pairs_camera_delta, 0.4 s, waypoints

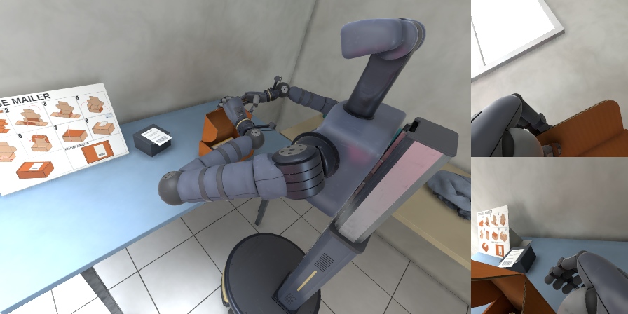R 32 -224 1049, -55 80 -22, -82 -49 29, 49, tips 14 16 124, 21 80 126, 4 80 125, -13 80 122, -28 82 109. L -30 -207 902, -45 -23 86, 18 92 35, 0, tips 16 -40 124, 20 -53 126, 4 -52 126, -12 -52 122, -28 -52 110. Base. Camera 703, 15 -74 -65

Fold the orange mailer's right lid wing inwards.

R: position x=-28 y=+17 z=-24 rotation rx=-0.1 ry=+0.0 rz=-0.1 grip=-23 thumb thumb_x=+2 thumb_y=+18 thumb_z=-3 index index_x=+0 index_y=-10 index_z=-1 middle middle_x=+0 middle_y=-5 middle_z=-1 ring ring_x=+0 ring_y=-6 ring_z=+0 little little_x=+0 little_y=-6 little_z=+0 | L: position x=-3 y=+22 z=+17 rotation rx=+17.0 ry=-8.4 rz=+12.9 thumb thumb_x=+1 thumb_y=-22 thumb_z=-9 index index_x=+0 index_y=+14 index_z=-5 middle middle_x=+1 middle_y=+8 middle_z=-4 ring ring_x=+0 ring_y=+2 ring_z=-1 little little_x=+1 little_y=+4 little_z=-1 | base forward=+0 left=+0 turn_left=+0.0
